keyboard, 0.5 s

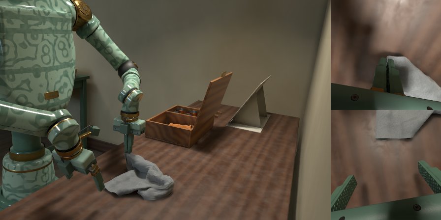R -210 445 747, 18 91 36, 89 1 -45, 110. L -112 454 1003, -1 100 -1, 94 0 -35, 2. Base. Camera 516, 2 28 96, 100 -7 0

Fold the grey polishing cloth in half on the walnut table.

L> d2 r4 w16 e5 x1
